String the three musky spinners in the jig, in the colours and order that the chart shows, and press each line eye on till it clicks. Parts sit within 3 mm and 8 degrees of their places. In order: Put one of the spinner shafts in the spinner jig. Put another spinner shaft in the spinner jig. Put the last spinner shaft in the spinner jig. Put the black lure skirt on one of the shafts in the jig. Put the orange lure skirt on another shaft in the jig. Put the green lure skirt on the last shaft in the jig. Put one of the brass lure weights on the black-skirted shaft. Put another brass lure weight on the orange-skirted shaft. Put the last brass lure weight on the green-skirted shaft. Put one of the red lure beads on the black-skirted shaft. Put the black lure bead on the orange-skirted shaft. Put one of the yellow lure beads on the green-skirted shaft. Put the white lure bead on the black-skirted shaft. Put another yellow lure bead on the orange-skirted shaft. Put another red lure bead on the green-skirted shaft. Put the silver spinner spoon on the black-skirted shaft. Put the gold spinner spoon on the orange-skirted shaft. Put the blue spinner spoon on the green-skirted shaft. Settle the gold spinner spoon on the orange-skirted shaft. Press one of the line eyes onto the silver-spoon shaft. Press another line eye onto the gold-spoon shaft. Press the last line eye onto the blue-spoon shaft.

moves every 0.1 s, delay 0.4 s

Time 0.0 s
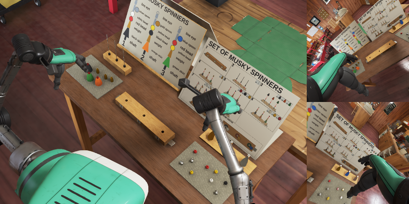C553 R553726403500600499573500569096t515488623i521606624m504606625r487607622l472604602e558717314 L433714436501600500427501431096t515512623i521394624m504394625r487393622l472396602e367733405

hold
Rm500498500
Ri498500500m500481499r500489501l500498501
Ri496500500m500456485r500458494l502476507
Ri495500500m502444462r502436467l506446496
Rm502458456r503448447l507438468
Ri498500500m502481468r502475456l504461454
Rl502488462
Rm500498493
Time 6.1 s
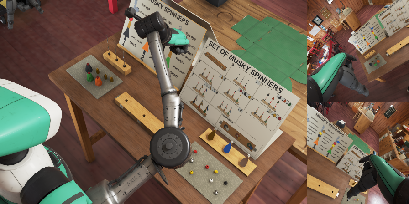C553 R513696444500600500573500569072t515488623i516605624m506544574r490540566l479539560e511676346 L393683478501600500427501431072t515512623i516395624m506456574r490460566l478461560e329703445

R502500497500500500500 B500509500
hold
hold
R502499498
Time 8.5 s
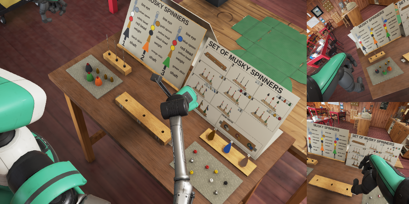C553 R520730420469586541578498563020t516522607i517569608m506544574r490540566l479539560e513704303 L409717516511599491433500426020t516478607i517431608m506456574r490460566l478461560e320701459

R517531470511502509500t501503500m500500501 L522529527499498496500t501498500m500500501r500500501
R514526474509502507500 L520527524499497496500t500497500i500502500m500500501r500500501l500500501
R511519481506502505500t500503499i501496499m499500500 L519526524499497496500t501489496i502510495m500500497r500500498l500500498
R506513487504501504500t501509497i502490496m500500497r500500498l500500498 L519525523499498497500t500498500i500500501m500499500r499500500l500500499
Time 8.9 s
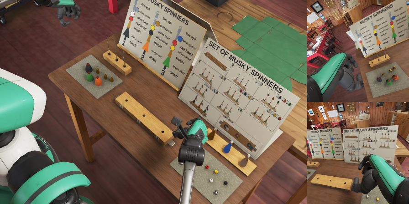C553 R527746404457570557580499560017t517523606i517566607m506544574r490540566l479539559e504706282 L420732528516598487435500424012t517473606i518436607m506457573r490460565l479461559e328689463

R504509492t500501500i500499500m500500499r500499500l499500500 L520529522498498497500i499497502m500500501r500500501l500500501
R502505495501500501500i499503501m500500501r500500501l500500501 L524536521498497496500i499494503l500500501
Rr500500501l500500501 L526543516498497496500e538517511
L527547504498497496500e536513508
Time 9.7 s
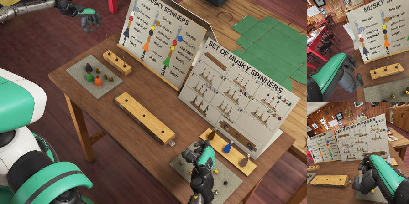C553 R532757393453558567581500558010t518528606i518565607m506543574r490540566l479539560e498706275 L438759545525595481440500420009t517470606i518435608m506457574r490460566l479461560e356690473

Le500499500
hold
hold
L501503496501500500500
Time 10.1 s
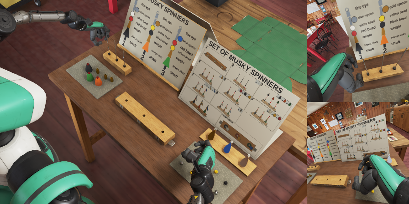C553 R532757393452558566581500558011t518528606i518565607m506543574r490540566l478539560e498705275 L445773541529594479442500419009t517470606i518435608m506457574r490460566l479461560e368690474

L502504496
hold
hold
hold
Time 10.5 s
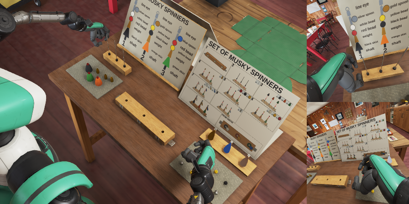C553 R532757393452558566581500558011t518528606i518565607m506543574r490540566l478539560e498706275 L445773541529594480443500418009t517470606i518435608m506457574r490460566l479461560e368690474

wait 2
Lt500495500i500505500
hold
Li500505500
Li501505500
Li501505500
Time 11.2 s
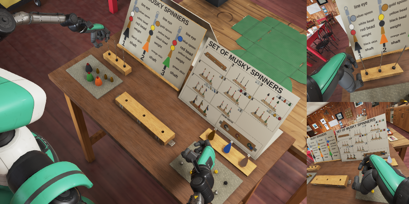C553 R532757393452558566581500558011t518528606i518565607m506543574r490540566l478539560e499706275 L446774540529594481443501418009t517470606i518435608m506457574r490460566l479461560e368690474

Lt500499500i501506500
Lt500498500i500506500
Lt500497500i500505499
Lt500497500
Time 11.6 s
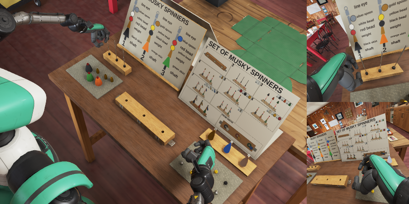C553 R532757393452558566581500558011t518528606i518565607m506543574r490540566l478539560e499706275 L446774540529594481443501418002t517465606i518441608m506457574r490460566l479461560e368690474

Lt500497500
Lt500496500
Lt500495500i500501500
Lt500500499
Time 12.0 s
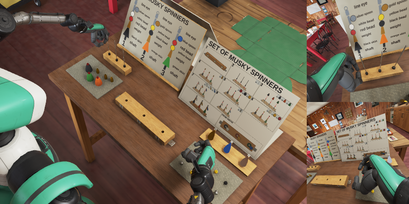C553 R532757393452558566581500558011t518528606i518565607m506543574r490540566l478539560e499706275 L446774540529594481443501418000t517464607i519447608m506457574r490460566l479461560e368690474

Lt501498498i501503498m500500499r500500498l500500499
Li501504498m500500497r500500497l501500497
Lt500498499i500502499m500500498r500500498l501500498
Lt500503500i499495500
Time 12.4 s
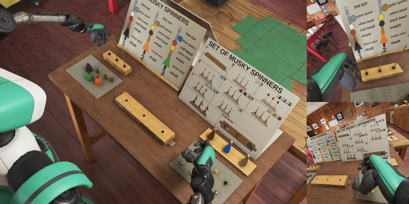C553 R532757393452558566581500558011t518528606i518565607m506543574r490540566l478539560e499706275 L446774540529594481443501418000t517460607i519448608m506457574r490460566l479461560e368690474

Lt500508500i498489500m500500502r500500502l500500502
Lt500510502i498487500
Li499491500
Lt500504500
hold
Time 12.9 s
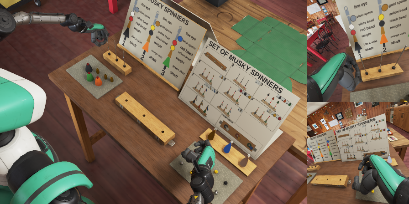C553 R532757393452558566581500558011t518528606i518565607m506543574r490540566l478539560e499706275 L446774540529594481443501418000t517461606i519448608m506457572r490460564l479461557e368690474

hold
hold
hold
L499497502
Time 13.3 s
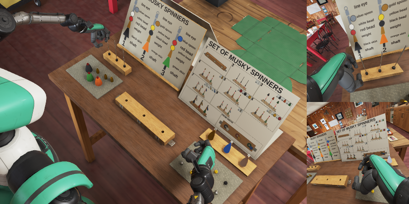C553 R532757393452558566581500558011t518528606i518565607m506543574r490540566l478539560e499706275 L446774540529594481443501418009t517470607i518436608m506457574r490460566l479461559e368690474

L498495503499500500500
hold
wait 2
L501502499
hold
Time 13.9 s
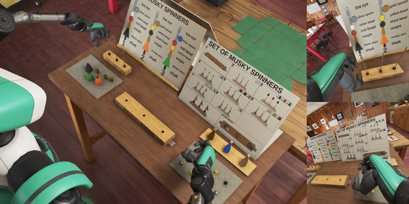C553 R532757393452558566581500558011t518528606i518565607m506543574r490540566l478539560e499706275 L445773541529594480443500418009t517471606i518436608m506457574r490460566l479461559e368690474

hold
hold
hold
hold
L499499500
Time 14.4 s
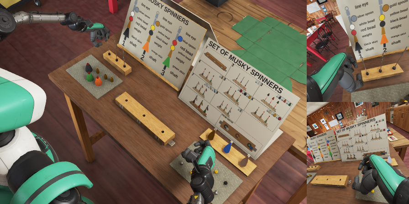C553 R532757393452558566581500558011t518528606i518565607m506543574r490540566l478539560e498706275 L445774541529594480443500418009t517471606i518436608m506457574r490460566l479461559e368691474

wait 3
Lt500495500i500505500
hold
hold
Lt500498500i500505500
Lt500499500i500505500
Lt500499500i501505500
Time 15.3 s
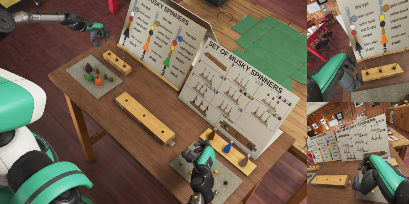C553 R532757393452558566581500558011t518528606i518565607m506543574r490540566l478539560e499706275 L445773541529594480443500418006t517469606i518438608m506457574r490460566l479461559e368690474

Lt500498500i501505500
Lt500497500i501505500
Lt500497500
Lt500497500
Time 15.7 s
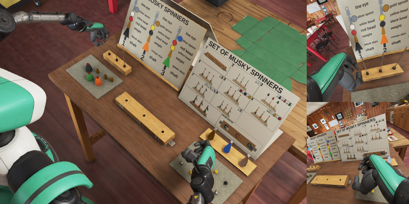C553 R532757393452558566581500558011t518528606i518565607m506543574r490540566l478539560e499706275 L445773541529594480443500418000t517465607i518443608m506457574r490460566l479461559e368690474

Lt500496500
Lt500495500
Lt500500499i500501499
Lt500498498i500503498m500500499r500500499l500500499
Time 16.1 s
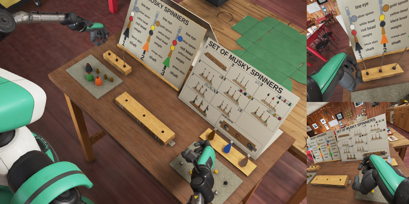C553 R532757393452558566581500558011t518528606i518565607m506543574r490540566l478539560e499706275 L445773541529594480443500418000t517462607i519448608m506457574r490460566l479461559e368690474

Lm500500497r500500497l500500498
Lt500498499i500502499m500500498r500500498
Lt500503500i499495500m500499500l501500500
Lt501508500i499489500m500500502r500500502l500500501
Lt501510502i499487500m500500502l500500502
Li499491500m500500502
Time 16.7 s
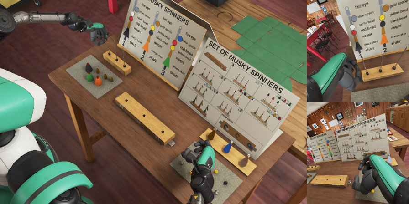C553 R532757393452558566581500558011t518528606i518565607m506543574r490540566l478539560e499706275 L445773541529594480443500418000t517460606i519449608m506457573r490460565l479461559e368690474

Lt500504500
hold
hold
hold
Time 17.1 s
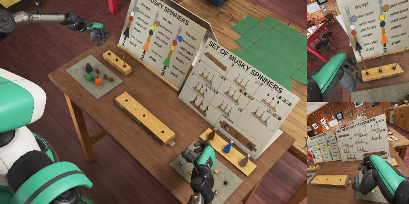C553 R532757393452558566581500558011t518528606i518565607m506543574r490540566l478539560e499706275 L445773541529594480443500418004t518467606i518440608m506457573r490460565l478461559e368690474

hold
L500499500
L500498500
hold
L500499500500500501500
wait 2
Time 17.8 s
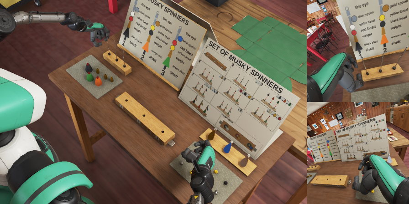C553 R532757393452558566581500558011t518528606i518565607m506543574r490540566l478539560e499706275 L445773541529594480443500418010t518471606i518436608m506456574r490460566l478461560e368690474

L501504498
L501505497
hold
hold
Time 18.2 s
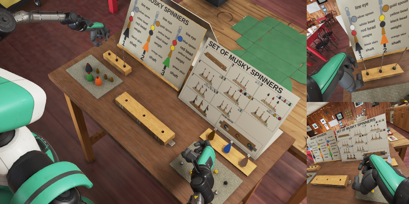C553 R532757393452558566581500558011t518528606i518565607m506543574r490540566l478539560e498706275 L445773541528594480443500418010t518471606i518436608m506456574r490460566l478461560e369690474

hold
Lt500495500i501505500
hold
Li500505500
Li500505500
Lt500499500i500505500
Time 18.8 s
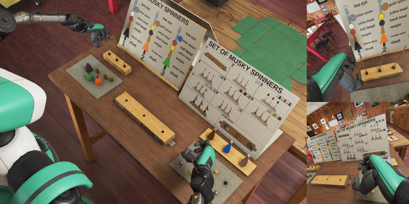C553 R532757393452558566581500558011t518528606i518565607m506543574r490540566l478539560e499706275 L446774540528594480443500418010t518471606i518436608m506456574r490460566l478461560e369690474

Lt500499500i501505500
Lt500497500i501505500
Lt500497500i501505500
Lt500496500
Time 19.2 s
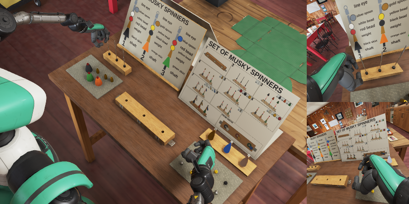C553 R532757393452558566581500558011t518528606i518565607m506543574r490540566l478539560e499706275 L446774540528594480443500418002t518466606i518441608m506456574r490460566l478461560e369690474

hold
Lt500496500
Lt500495500
Lt500500499i500501499
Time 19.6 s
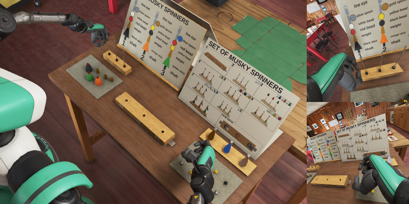C553 R532757393452558566581500558011t518528606i518565607m506543574r490540566l478539560e499706275 L446774540528594480443500418000t518463607i519447608m506456574r490460566l478461560e369690474

Lt500498498i500503498m500500498r500500499l501500499
Lm500500497r500500497l501500497
Lt500498499i500501499r500500498l501500498
Lt500503500i499495500m500501500r500500499
Lt500508501i498489500m500500502r500500502l500500502
Lt500510500i498488500
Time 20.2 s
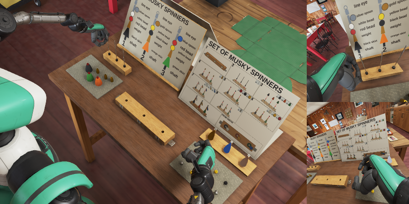C553 R532757393452558566581500558011t518528606i518565607m506543574r490540566l478539560e499706275 L446774540528594480443500418000t517461607i519449608m506456574r490460566l479461559e369690474

Li499491500
Lr500500501
hold
hold
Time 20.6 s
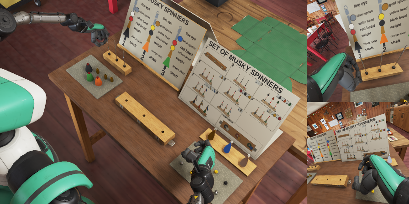C553 R532757393452558566581500558011t518528606i518565607m506543574r490540566l478539560e499706275 L446774540528594480443500418000t517463606i519444608m507457573r490460564l479461558e369690474

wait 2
L499497502500499499500
L499495503
L499495503
L499498501
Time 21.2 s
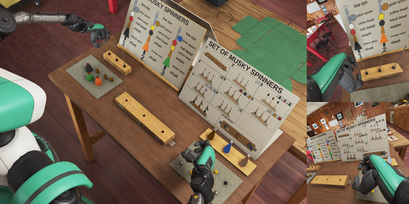C553 R532757393452558566581500558011t518528606i518565607m506543574r490540566l478539560e499706275 L446774540528594480443500418010t517471606i518436608m507456574r490460566l479461559e369690474

hold
hold
L502504497
L502505496501500500500
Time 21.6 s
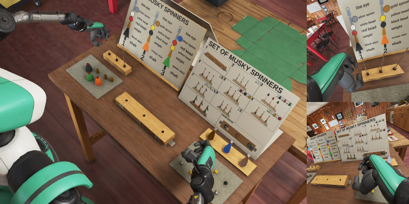C553 R532757393452558566581500558011t518528606i518565607m506543574r490540566l478539560e499706275 L445773541529594480443500417010t517471606i518436608m507456574r490460566l479461559e368690474

hold
L500499500
hold
hold
Lt500497500i500503500
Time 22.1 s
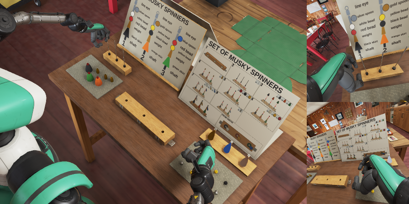C553 R532757393452558566581500558011t518528606i518565607m506543574r490540566l478539560e498706275 L446774540529594480443500418010t517471606i518436608m507456574r490460566l479461559e368690474

Lt500495500i500505500
hold
Li500505500
Li500505500
Lt500499500i501505500
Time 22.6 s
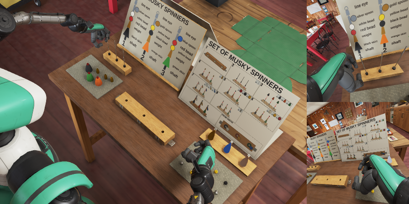C553 R532757393452558566581500558011t518528606i518565607m506543574r490540566l478539560e499706275 L446774540529594481443501418008t517470606i518437608m507456574r490460566l479461559e368690474

Lt500498500i501505500
Lt500497500i501505500
Lt500497500i500504500
Lt500497500
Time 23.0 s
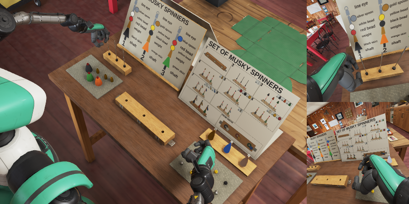C553 R532757393452558566581500558011t518528606i518565607m506543574r490540566l478539560e499706275 L446774540529594481443501418001t517466606i518443608m507456574r490460566l479461559e368690474

Lt500496500
Lt500496500
Lt500495500
Lt501498498i501503498r500500499
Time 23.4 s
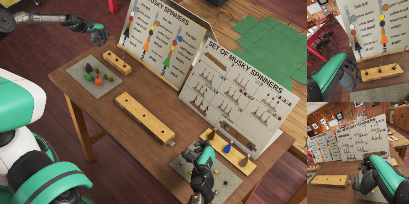C553 R532757393452558566581500558011t518528606i518565607m506543574r490540566l478539560e499706275 L446774540529594481443501418000t517463607i519448608m507456574r490460566l479461559e368690474

Lm500500497r500500498l500500498
Lm500500498
Lt500501499i500499499
Lt500506500i499492500m500500501r500500501l500500501
Lt500510500i498487500m500500502r500500502l500500502
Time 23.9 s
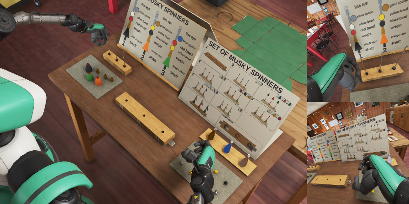C553 R532757393452558566581500558011t518528606i518565607m506543574r490540566l478539560e499706275 L446774540529594481443501418000t517460607i519448608m507456574r490460566l479461559e368690474

Lt500509501
hold
hold
hold
hold
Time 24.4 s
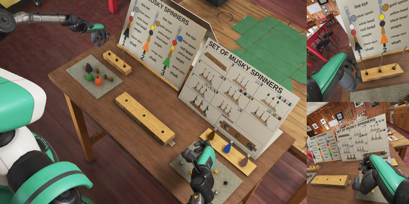C553 R532757393452558566581500558011t518528606i518565607m506543574r490540566l478539560e499706275 L446774540529594481443501418001t518465606i519442607m507456573r490460565l479461559e368690474

hold
L499497501499500500500
L497495503
hold
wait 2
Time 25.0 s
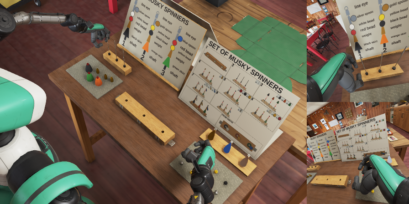C553 R532757393452558566581500558011t518528606i518565607m506543574r490540566l478539560e499706275 L446774540529594481443501418009t518470607i518436608m507456574r490460566l478461559e368690474

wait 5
L501500499
hold
hold
hold
hold
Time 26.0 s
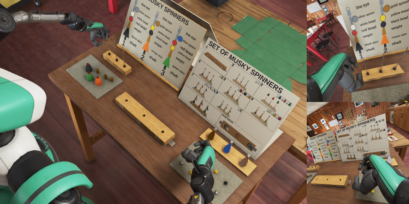C553 R532757393452558566581500558011t518528606i518565607m506543574r490540566l478539560e499706275 L445773541529594480443500418009t518471607i518436608m507456574r490460566l478461560e368690474

hold
L499500500
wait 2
L500499500
hold
Lt500497500i500503500
Lt500495500i501505500
hold
Li501505500
Lt500498500i500505500
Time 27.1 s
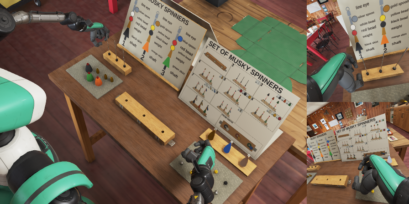C553 R532757393452558566581500558011t518528606i518565607m506543574r490540566l478539560e499706275 L445773541529594480443500418009t518471607i518436608m507456574r490460566l478461560e368690474

Li500505500
Lt500498500i500505500
Lt500497500i501505500
Lt500497500
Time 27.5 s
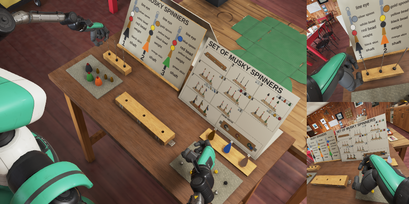C553 R532757393452558566581500558011t518528606i518565607m506543574r490540566l478539560e499706275 L445773541529594480443500418002t518466607i519441608m507456574r490460566l478461560e368690474

Lt500497500
Lt500496500
Lt500495500
Lt500499499i500502499
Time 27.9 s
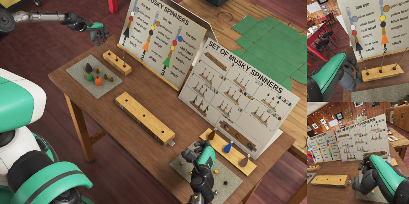C553 R532757393452558566581500558011t518528606i518565607m506543574r490540566l478539560e499706275 L445773541529594480443500418000t518464607i519447608m507456574r490460566l478461559e368690474

Lt500498498i500503498m500500498r500500498l501500498
Lm500500497r500500497l501500497
Lr500500498l501500498
Lt500501499i500499499m500500499
Lt500506501i499492500m499500502r500500502l500500502
